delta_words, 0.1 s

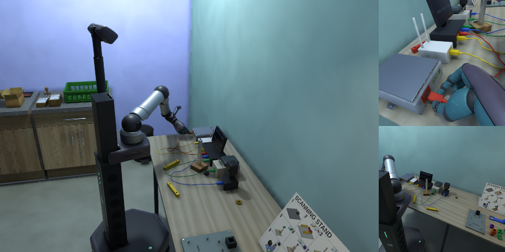R 23 1058 2109, 66 72 20, 32 -2 -95, 5, tips 17 32 124, 16 59 126, 7 46 63, -11 43 56, -22 42 51. Base. Camera 1096, 1 43 90, 100 -2 0

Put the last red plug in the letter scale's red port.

R right 5 away 1 tipaway 0 close 5t503515495i502484494m500500500r500500500l501499501 B500500500
